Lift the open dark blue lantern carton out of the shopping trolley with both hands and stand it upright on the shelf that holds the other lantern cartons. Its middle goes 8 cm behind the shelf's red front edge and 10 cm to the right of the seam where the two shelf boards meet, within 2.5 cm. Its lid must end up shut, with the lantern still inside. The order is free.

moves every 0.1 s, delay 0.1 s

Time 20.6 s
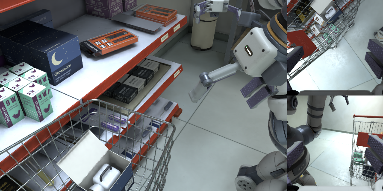C538 R561585468488507401401502512120e634586537 L534575352461590520589531535120e569548402

hold
R499501500499501501500 L494503501503497501500
R497502500498502501500 L485509502507493502494
R494504501497504502500 L472517504514487504500
R491505501497506503500 L461523505520481505489
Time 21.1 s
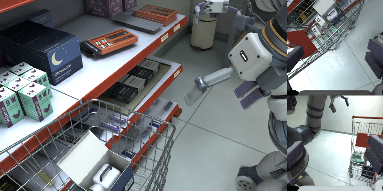C538 R560585468486505401401501514120e634587537 L531578352459588523586530542119e567548402

R489507501496508505500 L455526506525477506500
R487509501495509505497 L454526506528475505495e472513497
R486510502494510505500 L455525508529475504500
R485511503494511505500 L456524509530475503496
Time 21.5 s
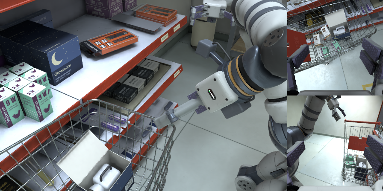C538 R555589469474497403403496526117e636592539 L512589356443573537564511576104e555553401

R486510503494512504500 L458522511531477503500
R486510503495512504500 L459521513533478502496
R486510504495513503500 L460520516534480501500
R486509504496513503497 L461519518534482501496
